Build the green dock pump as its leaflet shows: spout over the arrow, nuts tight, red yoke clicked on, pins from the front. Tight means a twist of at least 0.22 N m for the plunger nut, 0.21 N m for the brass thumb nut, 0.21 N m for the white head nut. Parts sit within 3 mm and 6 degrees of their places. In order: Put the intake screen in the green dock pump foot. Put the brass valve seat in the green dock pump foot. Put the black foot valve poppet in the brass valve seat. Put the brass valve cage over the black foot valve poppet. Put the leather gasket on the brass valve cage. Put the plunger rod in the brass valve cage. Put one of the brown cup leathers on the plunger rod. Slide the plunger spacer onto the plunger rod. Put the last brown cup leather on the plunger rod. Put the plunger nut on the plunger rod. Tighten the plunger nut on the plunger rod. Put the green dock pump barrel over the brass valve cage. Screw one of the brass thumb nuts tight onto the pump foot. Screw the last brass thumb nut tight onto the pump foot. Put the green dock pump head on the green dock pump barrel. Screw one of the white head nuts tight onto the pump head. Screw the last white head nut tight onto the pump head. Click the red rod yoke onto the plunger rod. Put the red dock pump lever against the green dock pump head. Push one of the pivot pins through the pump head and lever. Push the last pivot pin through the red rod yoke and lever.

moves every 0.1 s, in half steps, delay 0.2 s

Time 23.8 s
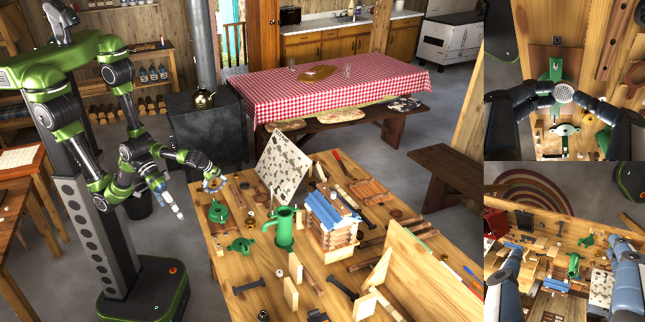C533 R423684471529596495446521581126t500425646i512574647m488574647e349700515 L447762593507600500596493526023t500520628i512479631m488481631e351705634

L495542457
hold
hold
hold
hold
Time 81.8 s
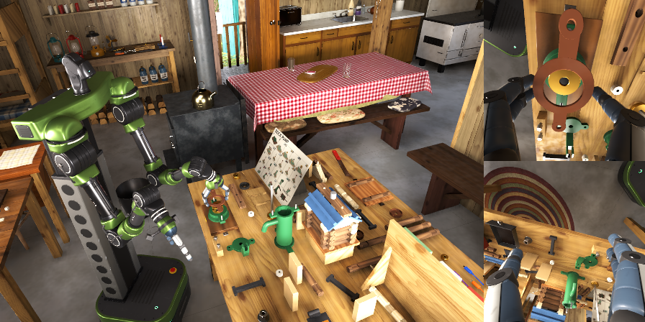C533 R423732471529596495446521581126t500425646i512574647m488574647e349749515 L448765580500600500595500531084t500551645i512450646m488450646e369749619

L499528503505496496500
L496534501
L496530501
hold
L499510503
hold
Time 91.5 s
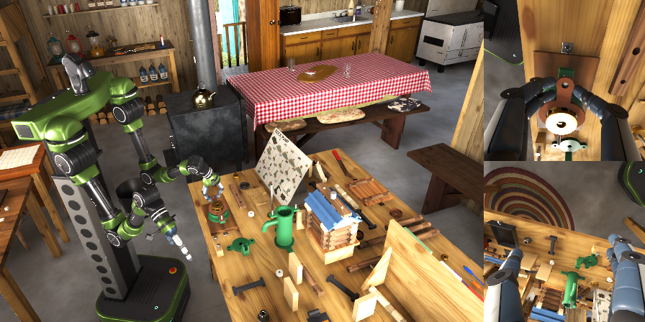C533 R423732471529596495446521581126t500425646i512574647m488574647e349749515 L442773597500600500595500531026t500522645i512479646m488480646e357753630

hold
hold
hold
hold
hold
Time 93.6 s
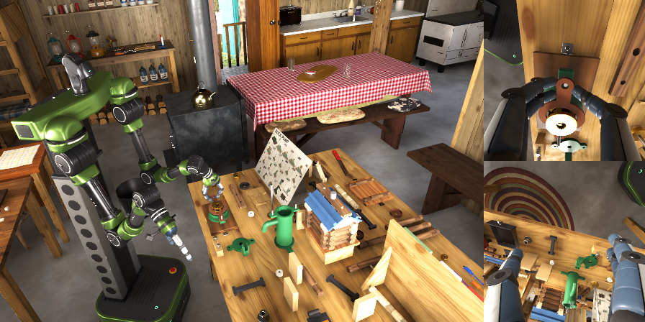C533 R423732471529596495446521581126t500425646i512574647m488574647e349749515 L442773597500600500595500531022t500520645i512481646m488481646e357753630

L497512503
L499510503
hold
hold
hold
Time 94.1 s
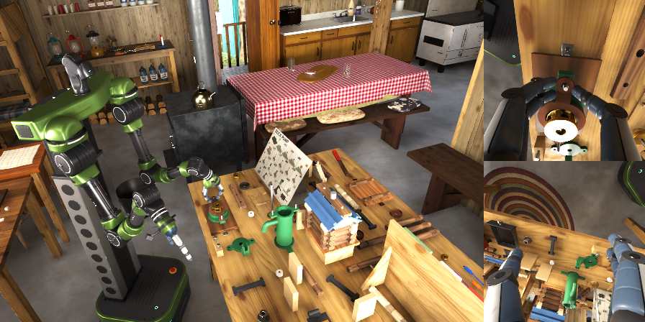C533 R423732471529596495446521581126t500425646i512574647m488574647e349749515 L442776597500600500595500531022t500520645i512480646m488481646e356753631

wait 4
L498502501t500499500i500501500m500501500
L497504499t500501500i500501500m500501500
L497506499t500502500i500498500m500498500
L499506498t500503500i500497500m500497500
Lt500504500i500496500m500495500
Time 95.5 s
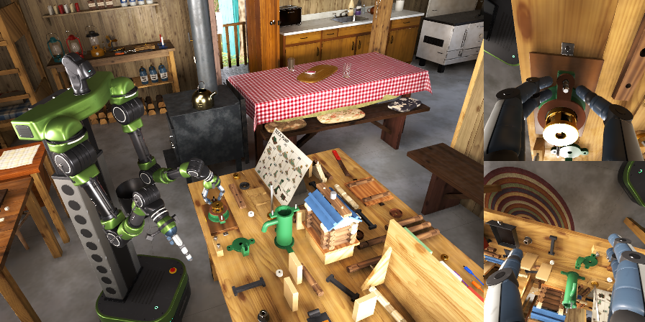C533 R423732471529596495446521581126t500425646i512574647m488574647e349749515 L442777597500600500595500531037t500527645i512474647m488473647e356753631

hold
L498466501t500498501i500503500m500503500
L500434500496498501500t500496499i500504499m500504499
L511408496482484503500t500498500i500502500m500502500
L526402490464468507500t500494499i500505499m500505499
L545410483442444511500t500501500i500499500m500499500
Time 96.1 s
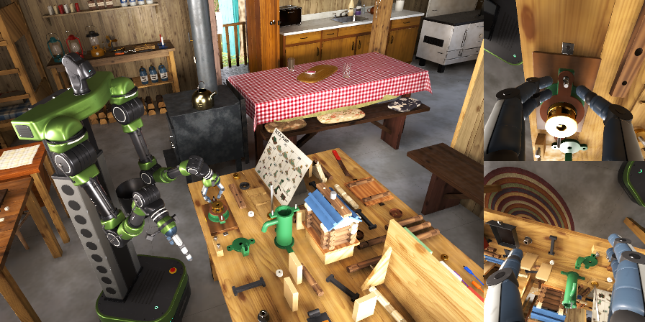C533 R423732471529596495446521581126t500425646i512574647m488574647e349749515 L442772597500600499595501531034t500526645i512475646m488475646e357753630

L562422477423428516500t500501501i500499501m500500501
L574434475412416522500i500498501
L582446474405414527500
L586456472406414533500
L588466472403414538500
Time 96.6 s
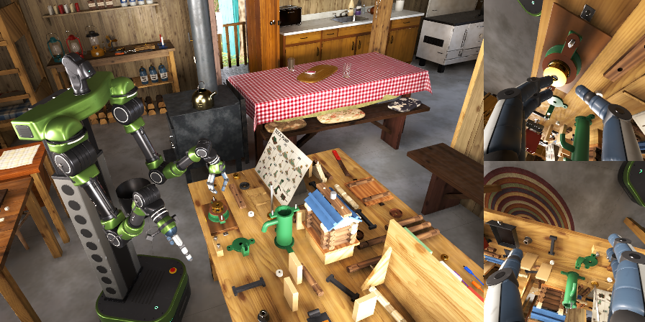C533 R423732471529596495446521581126t500425646i512574647m488574647e349749515 L452757592500590457574529560034t500526646i512475647m488475647e370750628

L588476472403416543500
L586484472402418547500
L582490474404422551500
L578492473403424555500
L573498477403428560500
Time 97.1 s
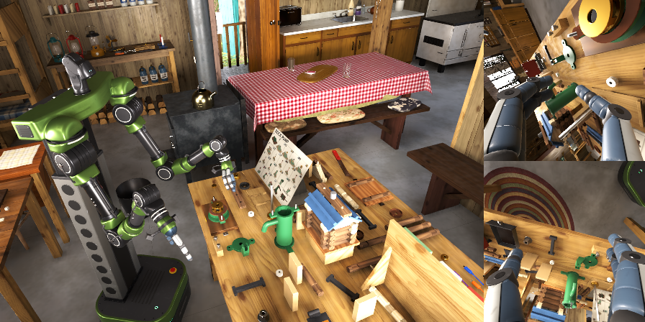C533 R423732471529596495446521581126t500425646i512574647m488574647e349749515 L470750585519549415525581553034t500526646i512475647m488475647e378748632

L569502479402430564500
L565508484402432569500
L560514488402436570500
L555524492404438574500
L550534496405440576500
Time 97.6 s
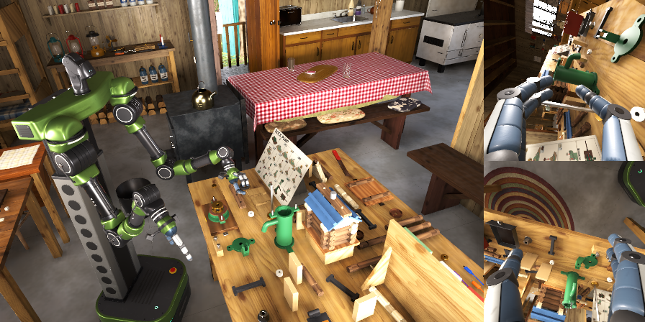C533 R423732471529596495446521581126t500425646i512574647m488574647e349749515 L485749580551506414474596491034t500526646i512475647m488475647e377748635

L542544499405444578500
L537552501407446577500
L527558505415452575500
L520560503424456567500
L512556504438464557500
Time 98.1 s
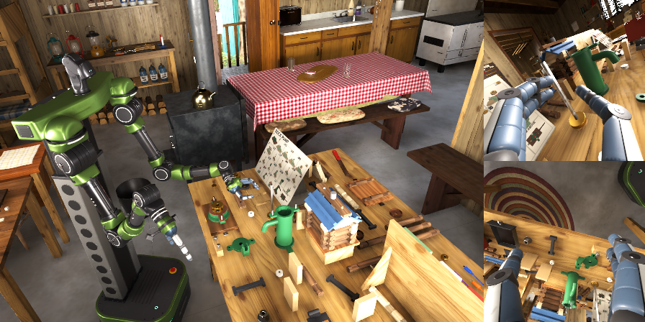C533 R423732471529596495446521581126t500425646i512574647m488574647e349749515 L495756580581493442452548427034t500526646i512475647m488475647e373750635

L507548502451472546500
L504530500467482532500
hold
hold
hold
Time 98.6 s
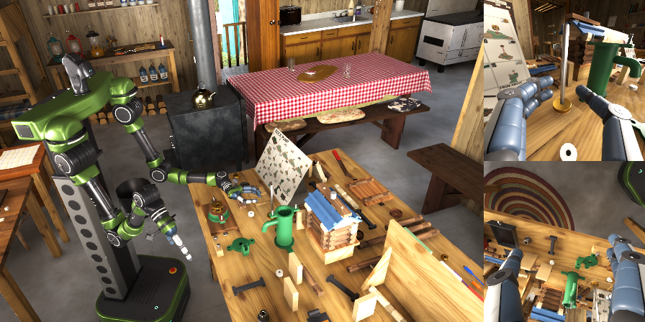C533 R423732471529596495446521581126t500425646i512574647m488574647e349749515 L498765581592505461461502408034t500526646i512475647m488475647e369751633

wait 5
L498496501
hold
hold
hold
hold
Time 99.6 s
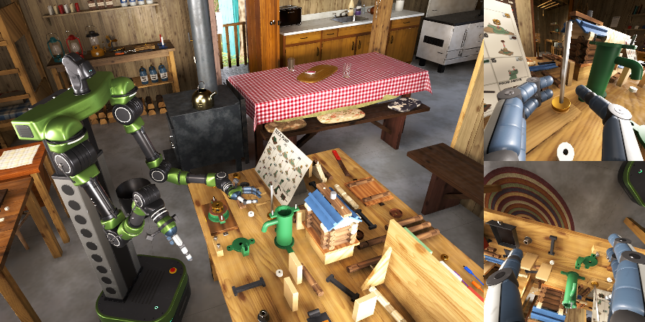C533 R423732471529596495446521581126t500425646i512574647m488574647e349749515 L498766581592506462462500408034t500526646i512475647m488475647e369751633

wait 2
L521500492
L542502482499498498500
L559502476
L565504474
L559502476
L551502477
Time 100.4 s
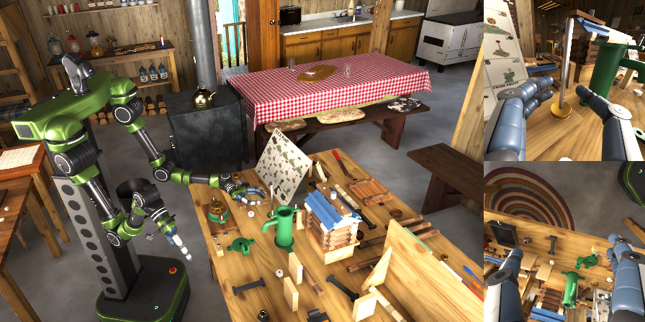C533 R423732471529596495446521581126t500425646i512574647m488574647e349749515 L504766578593505463463500407034t500526646i512475647m488475647e374749632

L541500483
L533500486
L521498492
hold
hold
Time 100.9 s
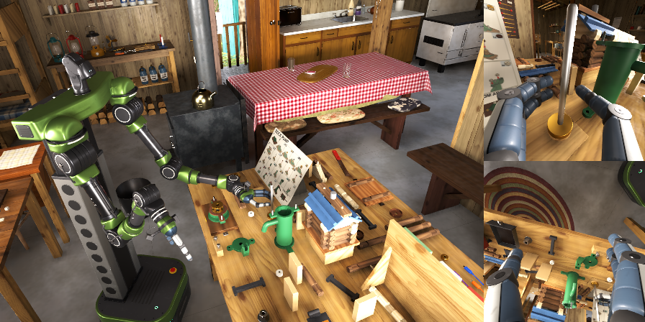C533 R423732471529596495446521581126t500425646i512574647m488574647e349749515 L514767574593505463463500407034t500526646i512475647m488475647e386744629

hold
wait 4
Lt500494500i500506500m500506500
L498498501
Lt500494500i500506500m500506500
Lt500494500i500506500m500506500
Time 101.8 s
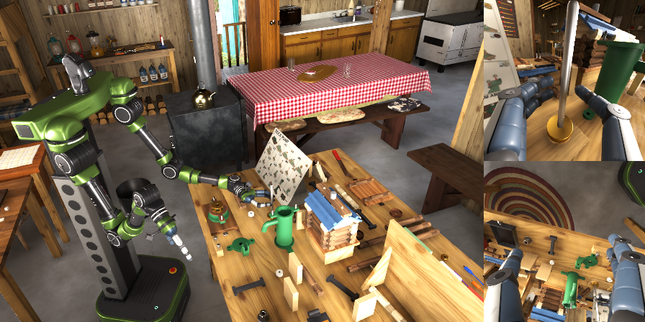C533 R423732471529596495446521581126t500425646i512574647m488574647e349749515 L515767574593505463463500407029t500523646i512477647m488478647e387744628

Lt500494500i500506500m500506500
Lt500494500i500506500m500506500
Lt500494500i500506500m500506500
Lt500494500i500506500m500506500
Lt500497499i500503499m500501499
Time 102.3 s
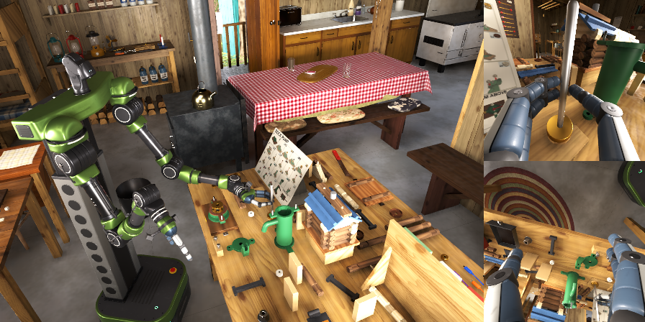C533 R423732471529596495446521581126t500425646i512574647m488574647e349749515 L515767574593505463463500407012t500514646i512486647m488486647e387744628

Lt500493497i500505498m500506497
Lt500487493i500510495m500511494
Lt500483491i500514493m500515493
Li500514494
Lm500514494
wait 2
L498478501
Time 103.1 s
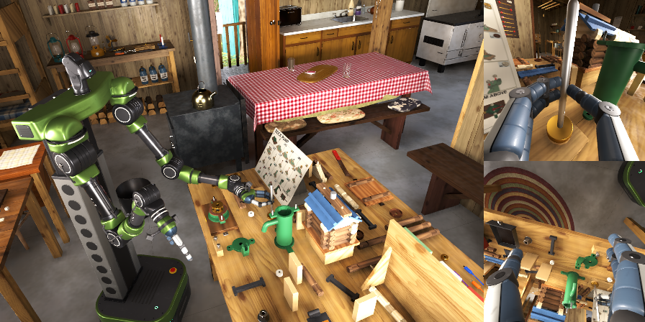C533 R423732471529596495446521581126t500425646i512574647m488574647e349749515 L515767574593505463463500407006t500511645i512488646m488488646e387744628

L496456501500502500500
L490422502503506497500
L477400502506512493500
L451386506508520488500
L424386507510530486500
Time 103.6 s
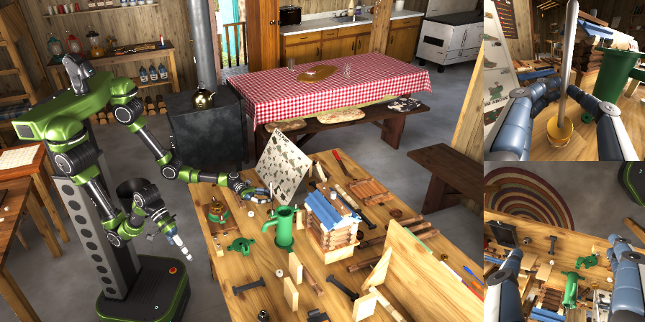C533 R423733471529596495446521581126t500425646i512574647m488574647e349749515 L514760574592505461461501408006t500511645i512488646m488488646e386744629

L399396510510536488500
L383406512507540491500
L373422513504542494500
L365436516501542497500
L360452518501540502500
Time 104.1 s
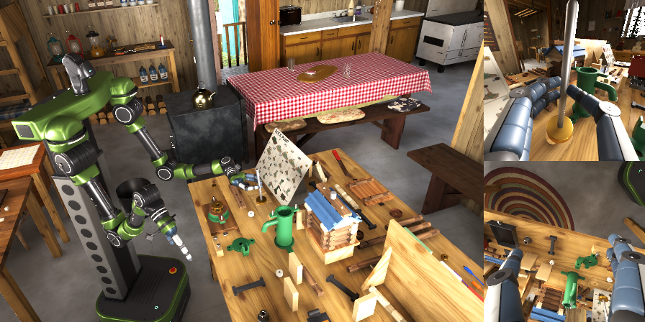C533 R423732471529596495446521581126t500425646i512574647m488574647e349749515 L498740575583502444444509418006t500511645i512488647m488488646e378748632

L353466518500538504500
L351482519498536505500
L352500521498534507500
L359518523496530508500
L371534520495524508500
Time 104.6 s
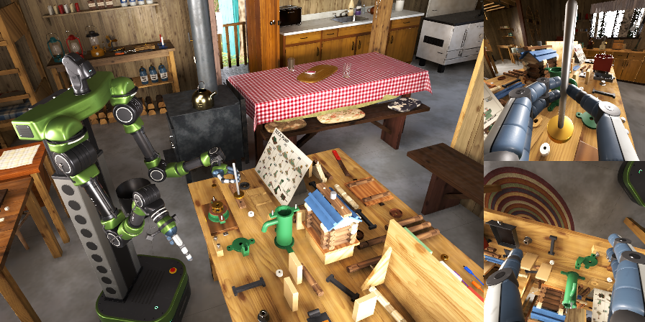C533 R423732471529596495446521581126t500425646i512574647m488574647e349749515 L471733577566504425425508434006t500511644i512488647m488488646e365752636

L391544517495518508500
L416544514495512508500
L444532510
L470518505497504503500
hold
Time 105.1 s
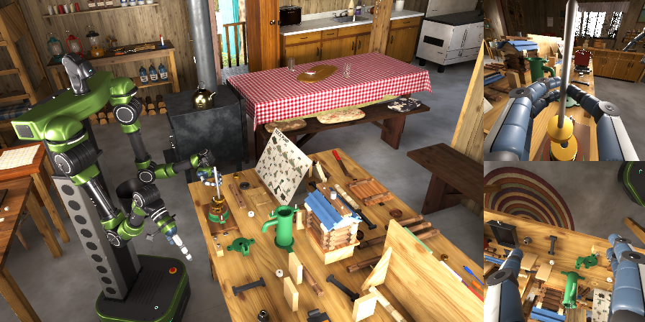C533 R423732471529596495446521581126t500425646i512574647m488574647e349749515 L449740581555506417417502445006t500511644i512488647m488488646e349754637

Lt500485494i500514494
hold
hold
hold
hold
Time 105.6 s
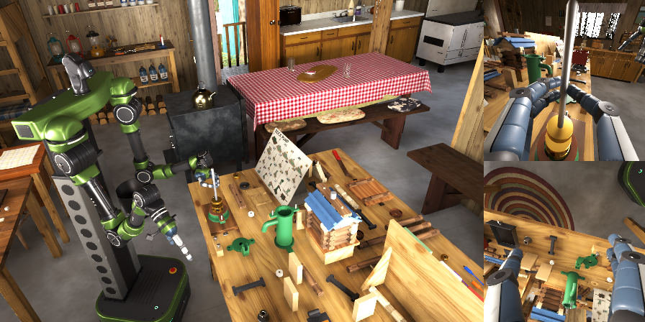C533 R423732471529596495446521581126t500425646i512574647m488574647e349749515 L447742581554505416416500446007t500511645i512488647m488488646e346754637

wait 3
L499506503498500501500
L501516504
L501520504
L501518504
L499510503
hold
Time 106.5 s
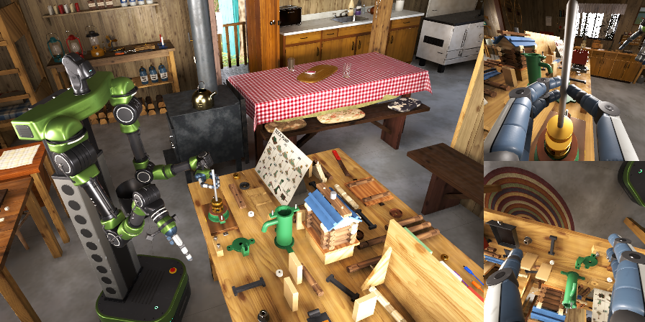C533 R423732471529596495446521581126t500425646i512574647m488574647e349749515 L447744581554505416416500446007t500511645i512488647m488488646e346754637

hold
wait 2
L498500501
L498504501
L498508501499500498500
L498510501
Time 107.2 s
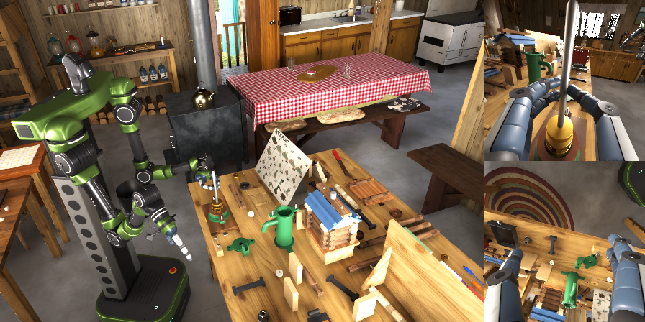C533 R423732471529596495446521581126t500425646i512574647m488574647e349749515 L447746581554505416416500446007t500511645i512488647m488488646e346754637

L498512501
L498512501
L497510499
hold
hold
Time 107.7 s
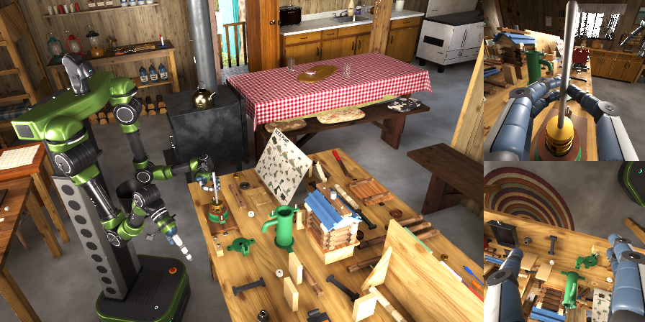C533 R423732471529596495446521581126t500425646i512574647m488574647e349749515 L447748581554504416416500446007t500511645i512488647m488488646e346754637

L498498501
hold
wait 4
Lt500492497i500508497m500507498
Lt500500499i500501500m500501500
Lt500501500i500498500m500499500
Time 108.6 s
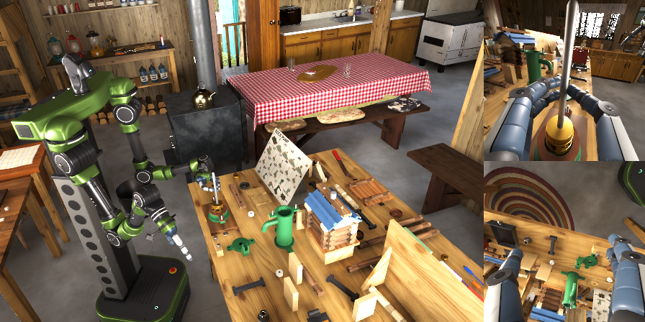C533 R423732471529596495446521581126t500425646i512574647m488574647e349749515 L447748581554504416416500446008t500512645i512487647m488487647e346754637

Lt500502500i500497500m500497500
Lt500503500i500496500m500496500
Lt500508500i500493500m500492500
Lt500511500i500491500m500491500
hold
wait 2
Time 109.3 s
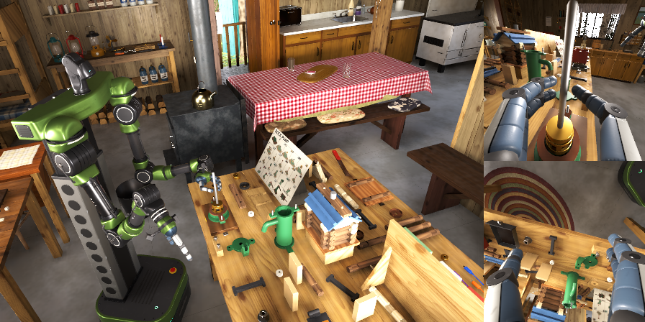C533 R423732471529596495446521581126t500425646i512574647m488574647e349749515 L447748581554504416416500446026t500522645i512479647m488479647e346754637

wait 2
R524484512503506503500t500508500i500492500m500492500 L485498523
R550470526509512507500t500512500i500488500m500488500 L470496545
R583452544512514510500t500511500i500489500m500489500 L459496562505500492500
R599442555513514512500t500510499i500490499m500490499 L461496566512500481500
R603438558511512511500t500511500i500489500m500489500 L469496559528500455500
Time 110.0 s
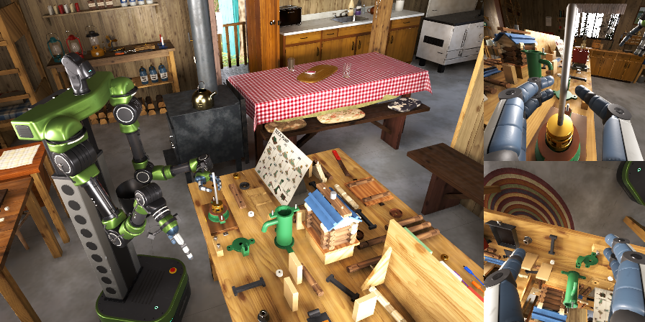C533 R426731472527596495447519583117t500432646i512566647m488566647e353748514 L445748584554504416416500446032t500525645i512476647m488476647e344754637

R596440556508512510500t500511500i500489500m500489500 L478498549543500433500
R581448551507510506500t500512500i500488500m500488500 L486496542557506413500
R565458542505510502500t500501500i500499500m500499500 L491496540566510403500
R542472527503508501500t500508500i500494500m500494500 L498492539574518400500
R523484515t500503500i500497500m500497500 L503492542576524401500
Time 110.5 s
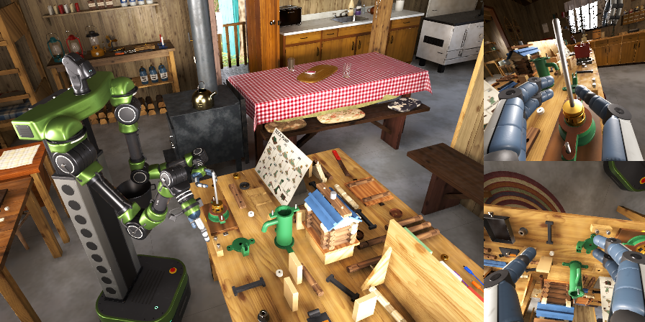C533 R444721483520598500454509588084t500449646i512550647m488550647e375736513 L440748595555504417421535449032t500525645i512476647m488476647e339754636

Rt500504500i500496500m500496500 L508490544580532404500
Rt500505500i500496500m500496500 L514490548583536407500
Rt500517498i500488499m500488499 L520488554587542412500
Rt500504500i500497500m500497500 L525488561589544418500
Rt500496500i500502500m500502500 L530484568591548423500
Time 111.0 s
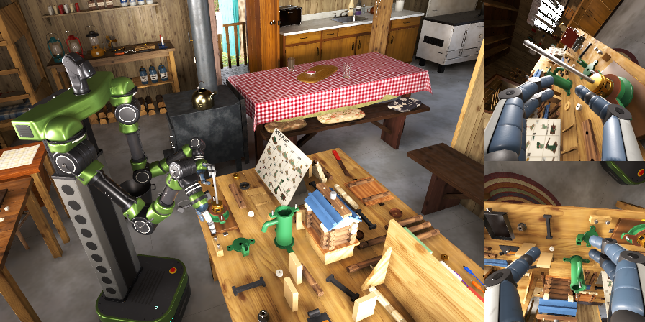C533 R450717486519598501457508590073t500454646i512545647m488545647e381732514 L441747603546513412461592493032t500525645i512476647m488476647e343754637

Ri500505500m500505500 L534480575593550429500
Rt500495500 L537476582597554434500
L542472589599556440500
L542466595603558444500
L544462601606558452500
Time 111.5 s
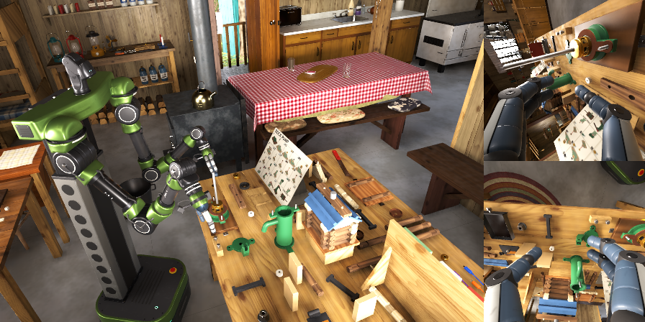C533 R450717486519598501457508590070t500456646i512543647m488543647e381732514 L446744616533546417518583553032t500525645i512476647m488476647e355754639

L544456605606558458500
L542454606605556467500
L535452600599554474500
L532456591591548481500
L524462576578540486500
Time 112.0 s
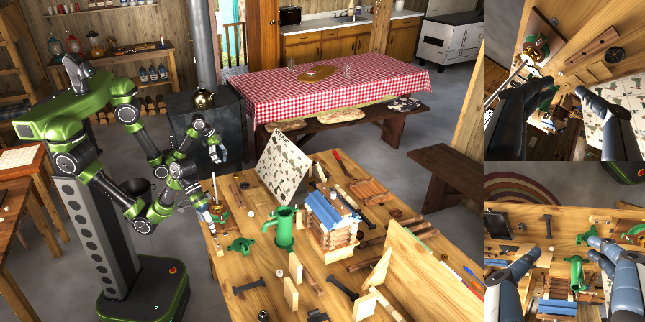C533 R450717486519598501457508590071t500456646i512543646m488543646e381732514 L455738636527583452562523575032t500525645i512476647m488476647e370751641

L519468561562532490500
L510478539540520494500
L504488522
L501494508510504498500
L499498503
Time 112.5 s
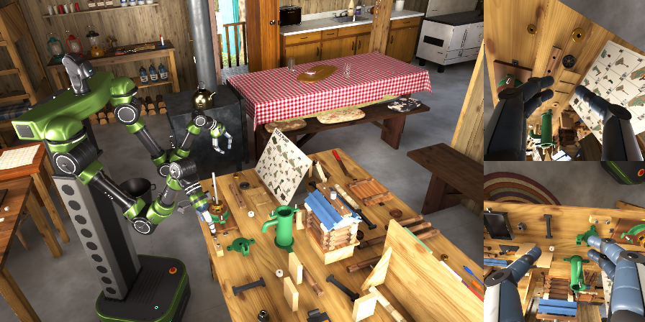C533 R450717486519598501457508590071t500456646i512543646m488543646e381732514 L460732651528596490581482556032t500525645i512476647m488476647e376749641

hold
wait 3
R497498499 L497500499
hold
R497498497
hold
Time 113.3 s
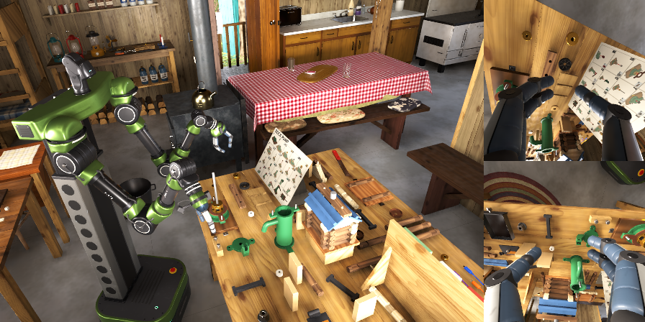C533 R450717486519598501457508590071t500456646i512543646m488543646e381732514 L460731653528596494582480554032t500525645i512476647m488476647e376749641

hold
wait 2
B498505497
B493515493
R497498503 L497500503 B488527487
B484537482
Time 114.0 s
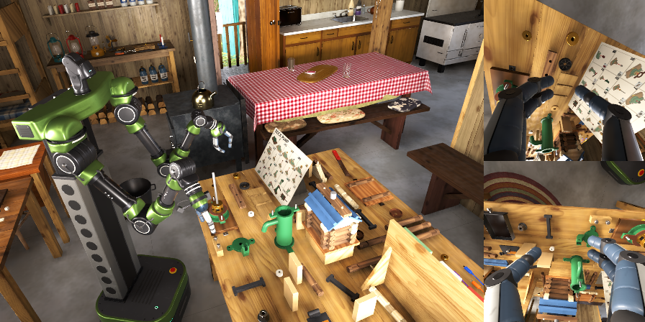C533 R450717486519598501457508590071t500456646i512543646m488543646e381732515 L460731652528596494582479554032t500525645i512476647m488476647e376749641

B480546478
B477553475
B475558472
B474562470
B473563469
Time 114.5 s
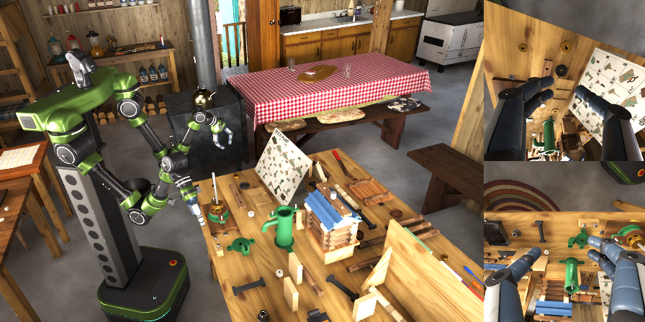C533 R438717499519598499463508593071t500456646i512543646m488543646e371732532 L460732664528596492585479548032t500525645i512476647m488476647e375749658

B473563469
B475560471
B477555473
B479548476
B482540480
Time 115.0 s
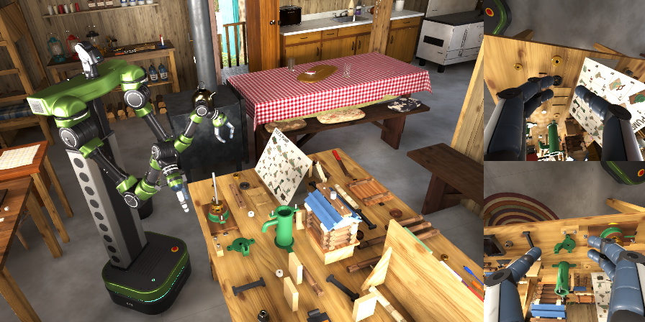C533 R421717522519598497474508596071t500456646i512543646m488543646e357732565 L461732684526596489590480538032t500525645i512476647m488476647e377749690

B486531485
B491520490
B496509495
B500503498
B501504498
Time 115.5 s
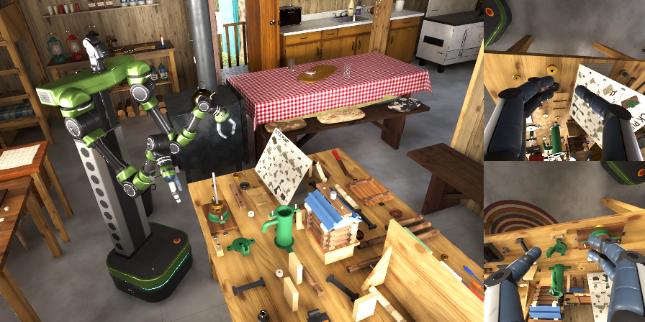C533 R413717534519598496480508598071t500456646i512543646m488543646e353732578 L463732694526596487592480533032t500525645i512476647m488476647e379749702

B501508496
B500512495
B500516493
B501520491
B502524488
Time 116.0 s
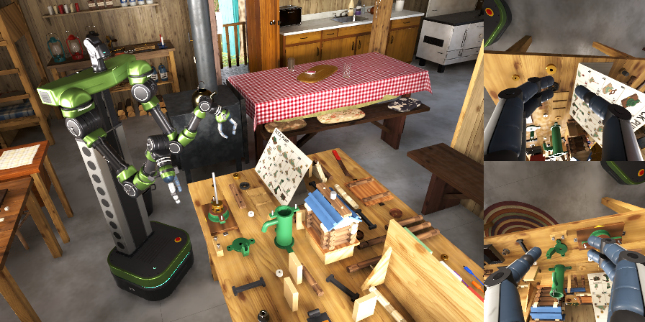C533 R413718534519598496481508598071t500456646i512543646m488543646e353732580 L465731693526596488593479531032t500525645i512476647m488476647e381749704

B502527487
B502530485
B502533484
L497498503 B502537482
B503540481
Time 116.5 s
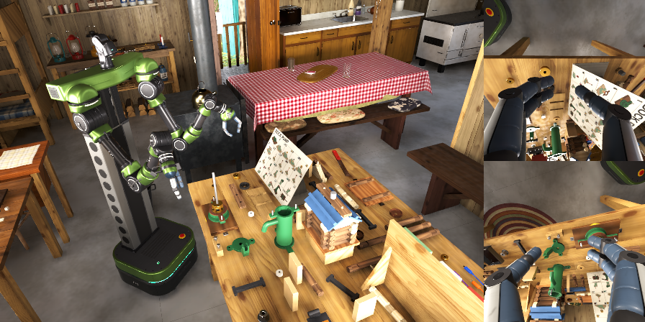C533 R414717541519598495485508599071t500456646i512543646m488543646e356732589 L472732698525596486594479528032t500525645i512476647m488476647e389749712

B503544479
B503547477
B504549476
B504552475
B504555474
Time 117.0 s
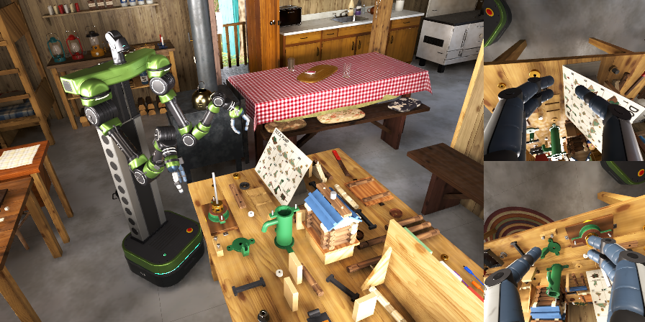C533 R415717553518598494492508599071t500456646i512543646m488543646e361732604 L485732704524596484596479521032t500525645i512476647m488476647e403749724

B504558472
B505560471
B505562469
B505564468
B505567468
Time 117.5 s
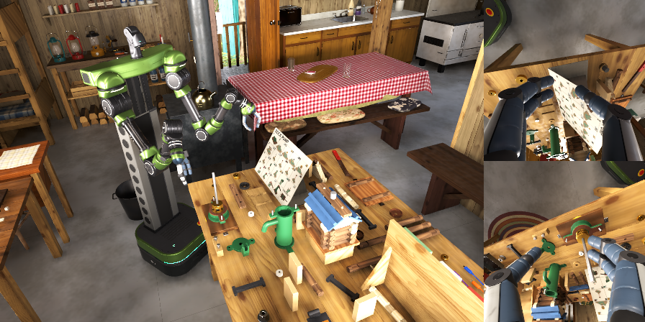C533 R419717567518598492502508600071t500456646i512543646m488543646e370732624 L503731712522596482597479511032t500525645i512476647m488476647e423749739

B506569467
B506570466
B506571465
B506573464
B507575464
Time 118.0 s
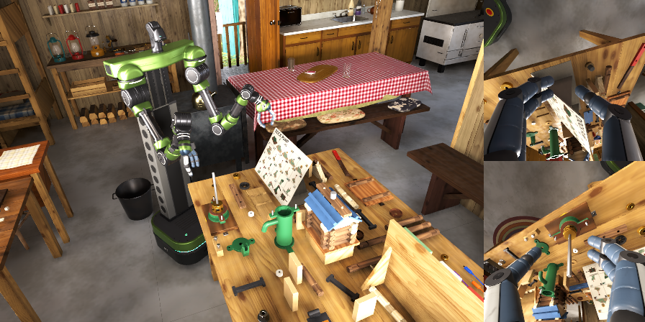C533 R425717584517598490514508599071t500456646i512543646m488543646e383732646 L526732718520596480598479500032t500525645i512476647m488476647e449749754

B507576463
B506576463
B506577462
B507578463
B507578462
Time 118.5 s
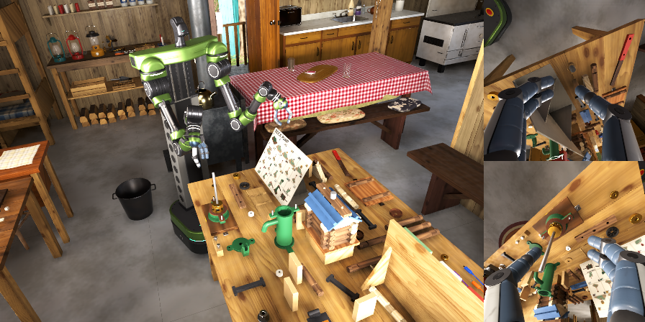C533 R435717604515598487528508596071t500456646i512543646m488543646e405732674 L554732721517596477597480485032t500525645i512476647m488476647e487749770

B507578462
B507578462
B507578462
B506577462
B506577462
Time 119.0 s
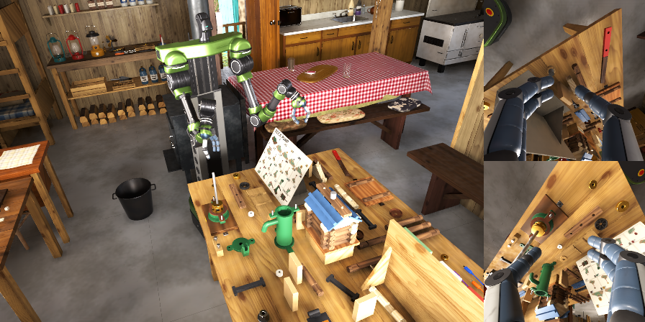C533 R446717619513598486540508591071t500456646i512543646m488543646e423732690 L579732721514596475594480474032t500525645i512476647m488476647e515749777

B506577463
B507576463
B507574464
B506573464
B506572465
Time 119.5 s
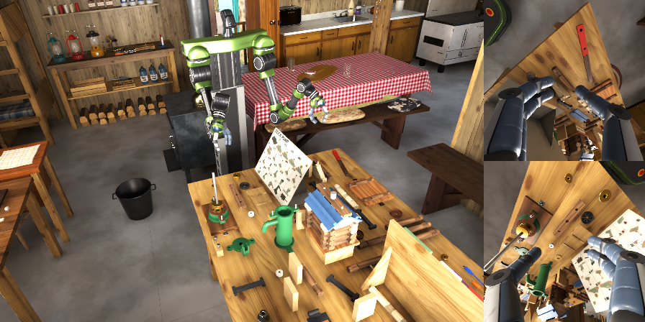C533 R460717635511598484552508585071t500456646i512543646m488543646e446732708 L605732718510596473590479461032t500525645i512476647m488476647e550749781

B506571466
B506569467
B505567468
B505564468
B505562469
